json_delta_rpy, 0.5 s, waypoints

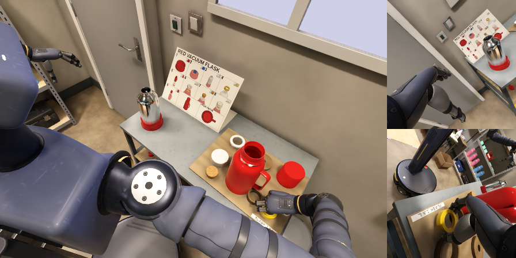R 242 -573 48, 24 2 -97, -6 100 0, 55, tips 15 9 124, 24 81 125, 6 79 125, -10 40 60, -21 40 54. L 529 361 291, 21 -15 -97, -79 55 -26, 96, tips 15 12 123, 21 -106 124, 4 -106 125, -13 -107 122, -28 -104 102. Camera -62 -322 817, 62 12 -78, 23 -97 3

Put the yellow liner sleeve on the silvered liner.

{"right": {"position": {"x": -0.3, "y": 1.1, "z": 119.3}, "rotation": {"roll": 0.0, "pitch": 0.1, "yaw": -0.1}, "grip": 0.43, "thumb": {"thumb_x": 0.9, "thumb_y": 17.4, "thumb_z": -1.8}, "index": {"index_x": -1.0, "index_y": -10.4, "index_z": -1.0}, "middle": {"middle_x": 0.0, "middle_y": -9.3, "middle_z": -2.0}, "ring": {"ring_x": -0.9, "ring_y": 1.7, "ring_z": -3.4}, "little": {"little_x": 0.0, "little_y": 1.0, "little_z": -2.0}}, "left": {"position": {"x": -0.4, "y": 0.7, "z": -0.4}, "rotation": {"roll": 0.0, "pitch": 0.0, "yaw": 0.1}}}
